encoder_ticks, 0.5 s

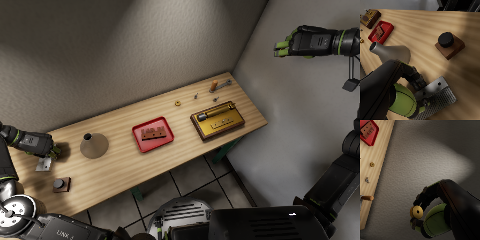R joints 123 46 -70 69 109 -83 -60, 540 -252 409, 66 -4 -75, 14 99 7, 20, tips 16 29 124, 24 65 125, 7 63 125, -10 43 56, -22 42 51. L joints 104 69 -107 42 124 -107 -119, 399 577 31, 0 10 -100, 10 99 10, 22, tips 15 -29 124, 23 -66 125, 6 -66 125, -10 -43 56, -22 -42 51. Torso joints 246. Base. Camera 111 175 799, 47 -15 -87, -12 -99 10
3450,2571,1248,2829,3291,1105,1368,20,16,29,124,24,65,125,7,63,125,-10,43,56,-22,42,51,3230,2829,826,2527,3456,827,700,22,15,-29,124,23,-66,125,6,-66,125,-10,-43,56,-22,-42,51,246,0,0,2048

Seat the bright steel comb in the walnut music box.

3450,2571,1248,2828,3291,1105,1368,5,18,42,121,22,56,122,6,59,123,-11,42,56,-22,41,51,3338,3051,891,2888,3328,1075,1065,32,15,-23,124,23,-70,125,6,-70,125,-10,-41,61,-22,-40,55,246,0,0,2048
